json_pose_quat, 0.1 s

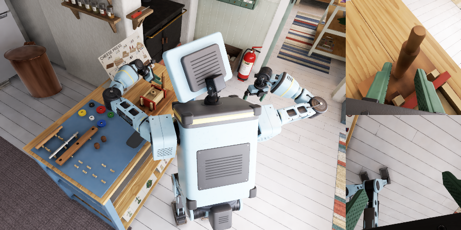R 326 -380 939, 1 -1 -100, 1 -100 1, 110. L 619 169 922, 4 -71 -71, -100 -6 0, 34. Base. Camera -501 345 1892, 63 -16 -76, -20 -98 4
{"right": {"position": [0.326, -0.380, 0.939], "rotation": [0.003, 1.000, 0.004, 0.004], "gripper": 0.110}, "left": {"position": [0.619, 0.169, 0.922], "rotation": [0.263, 0.671, -0.634, 0.279], "gripper": 0.034}, "base": [0.000, 0.000, 0.000]}

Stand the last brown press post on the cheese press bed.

{"left": {"position": [0.617, 0.186, 0.941], "rotation": [0.260, 0.673, -0.635, 0.276]}}
